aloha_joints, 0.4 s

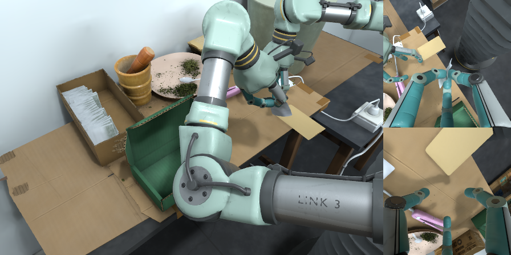R joints 69 20 -69 77 114 -105 -19, 556 -49 67, -7 28 -96, -22 93 29, 78, tips 0 -47 147, 41 23 147, -41 24 147. L joints 60 29 -45 100 143 -129 105, 448 77 178, -26 -49 -83, -96 17 20, 2, tips 0 9 145, 8 -5 145, -7 -4 144. Torso joints 326. Base. Camera 179 539 619, 54 -43 -72, -64 -77 -2
[1.051, 0.499, -0.780, 1.743, 2.491, -2.256, 1.837, 0.01, 0.000, 0.009, 0.145, 0.008, -0.005, 0.145, -0.007, -0.004, 0.144, 1.202, 0.350, -1.212, 1.336, 1.988, -1.830, -0.324, 0.55, 0.000, -0.047, 0.147, 0.041, 0.023, 0.147, -0.041, 0.024, 0.147, 0.326, 0.000, 0.000, 0.000]

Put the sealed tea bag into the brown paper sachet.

[1.051, 0.500, -0.781, 1.740, 2.493, -2.257, 1.835, 0.00, 0.000, 0.007, 0.144, 0.004, -0.003, 0.143, -0.005, -0.003, 0.143, 1.207, 0.383, -1.273, 1.539, 1.905, -1.899, -0.389, 0.59, 0.000, -0.049, 0.147, 0.044, 0.026, 0.147, -0.043, 0.025, 0.147, 0.326, 0.000, 0.000, 0.000]
